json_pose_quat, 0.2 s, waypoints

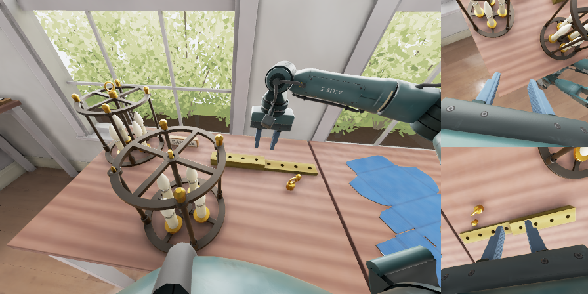R 474 -239 180, -1 1 -100, 37 93 1, 38. L 452 432 355, 25 -35 -90, -82 -57 0, 51. Base. Camera 112 -17 517, 74 -16 -66, -21 -98 0
{"right": {"position": [0.474, -0.239, 0.180], "rotation": [0.005, -0.188, -0.982, -0.005], "gripper": 0.038}, "left": {"position": [0.452, 0.432, 0.355], "rotation": [0.101, 0.864, -0.454, 0.195], "gripper": 0.051}, "base": [0.000, 0.000, 0.000]}

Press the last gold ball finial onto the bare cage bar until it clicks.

{"right": {"position": [0.464, -0.283, 0.152], "rotation": [0.005, -0.188, -0.982, -0.004]}, "left": {"position": [0.452, 0.433, 0.354]}}
